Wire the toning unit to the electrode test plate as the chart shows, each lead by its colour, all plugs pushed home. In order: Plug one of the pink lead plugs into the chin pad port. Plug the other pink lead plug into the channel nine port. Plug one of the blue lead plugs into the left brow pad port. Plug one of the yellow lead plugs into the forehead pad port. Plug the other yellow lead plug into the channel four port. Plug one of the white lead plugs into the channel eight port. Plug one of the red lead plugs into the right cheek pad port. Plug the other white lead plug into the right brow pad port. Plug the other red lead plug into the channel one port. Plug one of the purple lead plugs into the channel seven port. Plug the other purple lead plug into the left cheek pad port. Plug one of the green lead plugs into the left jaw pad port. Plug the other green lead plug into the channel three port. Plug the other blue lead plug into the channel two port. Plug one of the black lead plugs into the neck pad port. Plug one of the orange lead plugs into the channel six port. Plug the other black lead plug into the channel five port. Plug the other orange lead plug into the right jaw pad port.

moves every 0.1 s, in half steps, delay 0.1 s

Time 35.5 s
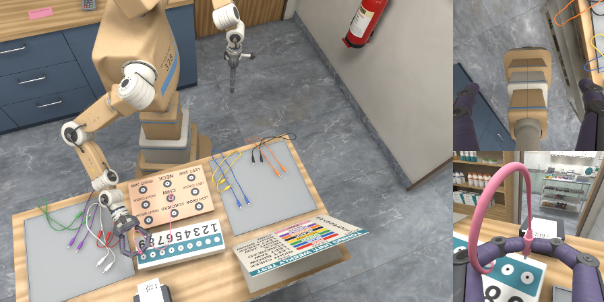C561 R436794305554513417417497445005t500488629i500509630e377751405 L517761483500600500499500400126t500575646i500426647e499680532

R497516502t500509495i500486492
R499502503500502500500t500507497i500490495
hold
hold
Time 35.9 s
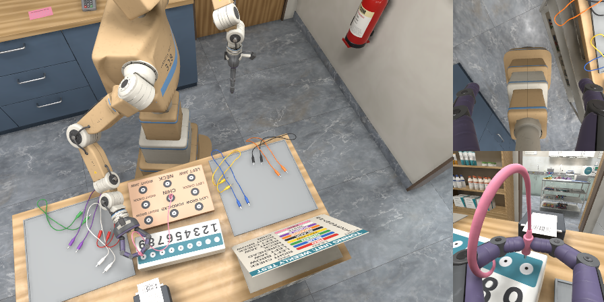C561 R436798305554512417416500445006t500488630i500509630e380755405 L518761483500600500499500400126t500575646i500426647e499680533

R498502501500500507500i500489494
R497508499502500513500
R499512498501500516500
R500512500501500516500
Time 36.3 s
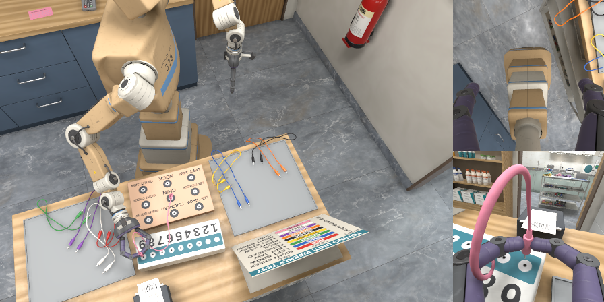C561 R435800304553516417416495445006t500487631i500509630e379754405 L517761483500600500499500400126t500575646i500426647e499680532

R498510501
R499506503
R499504503
R498504501
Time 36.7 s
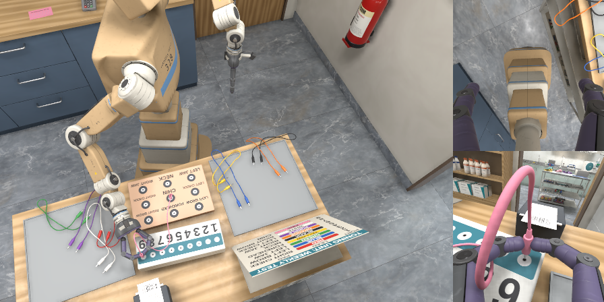C561 R436803304552520417417490445006t500487631i500509630e379754404 L517761483500600500499500400126t500575646i500426647e499680533

R498506501
R498506504
R498504504
Rt500508495i500488493
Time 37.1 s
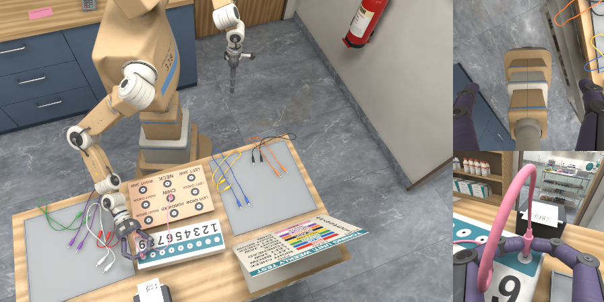C561 R436804304552519417417490445006t500488630i500510630e380755404 L518761483500600500499500400126t500575646i500426647e499680533

R498500501t500510494i500486492
Rt500511493i500484490
Rt500513491i500481487
R498510501t500514491i500479486
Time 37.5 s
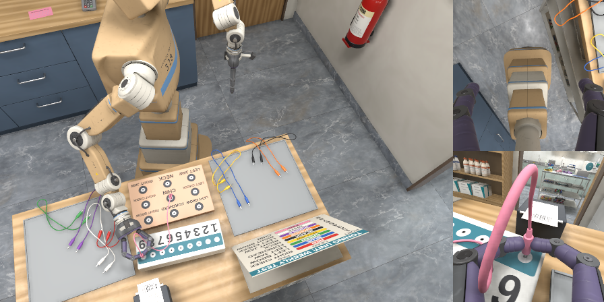C561 R436804304552519417417490445005t500488630i500510630e381755403 L517761483500600500499500400126t500575646i500426647e499680532

R498520501t500515490i500478485
R497522502
R498520504
R497518502
